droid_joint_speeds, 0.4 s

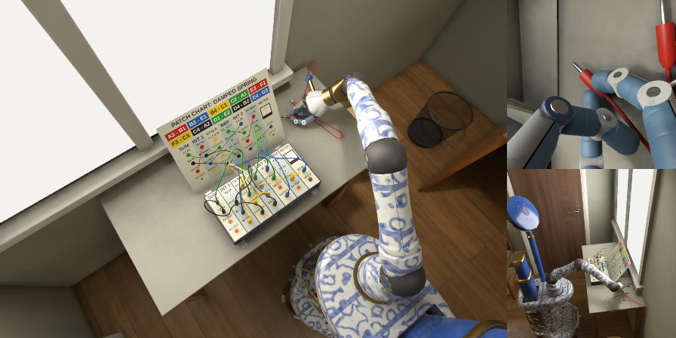R joints 14 48 -22 73 64 71 70, 669 -116 27, 40 55 -74, -44 -59 -68, 17, tips 0 28 102, 10 3 146, -9 5 146. Torso joints 329. Base. Camera 267 357 995, 30 -22 -93, -58 -82 1

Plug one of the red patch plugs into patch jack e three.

[-0.01, -0.11, -0.03, -0.12, -0.09, 0.14, 0.20, 0.87, 0.000, 0.000, 0.000, 0.000, 0.000, 0.000, 0.002, -0.006, -0.003, 0.001, 0.000, 0.000, 0.000]
